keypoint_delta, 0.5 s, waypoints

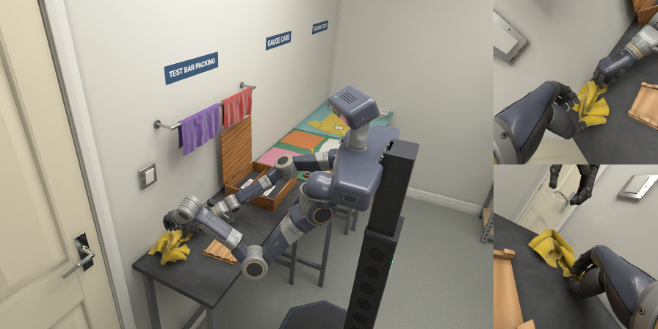R -246 1007 1191, -56 79 -26, -72 -61 -33, 10, tips 16 36 123, 21 60 125, 4 62 125, -13 60 121, -28 62 110. L -248 872 1048, -6 100 7, 56 9 -82, 40, tips 15 -20 124, 21 -74 125, 4 -74 125, -13 -75 121, -28 -77 110. Base. Camera 1831, 1 48 88, 100 -1 0

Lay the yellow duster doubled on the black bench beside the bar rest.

R504504502496495498505503502t500506499i500495499m500496500r500494500l500494500 L500500500502501496497500504t500500500i500500500m500499500r500499500l500500500 B500500500
